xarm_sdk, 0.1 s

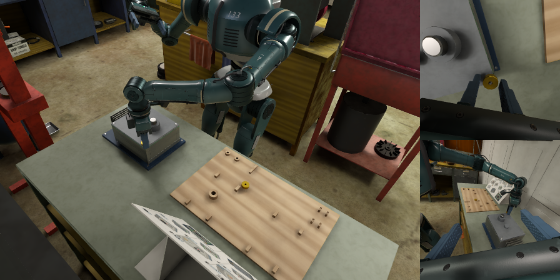R 307 -213 346, 26 93 -25, 90 -14 41, 110. L 564 112 121, 1 0 -100, 36 93 0, 35. Base. Camera 869 782 800, -49 -54 -69, -76 65 3
right.set_servo_cartesian([306.8, -212.7, 346.5, 122.0, -61.3, 135.8])
right.set_gripper_position(850)
left.set_servo_cartesian([563.6, 112.0, 120.6, -180.0, 0.4, 158.6])
left.set_gripper_position(269)
base.move(0.0, 0.0, 0.0)

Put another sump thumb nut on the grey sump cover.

right.set_servo_cartesian([306.7, -212.6, 346.6, 122.0, -61.3, 135.8])
left.set_servo_cartesian([563.6, 111.9, 126.5, -180.4, 0.5, 159.6])
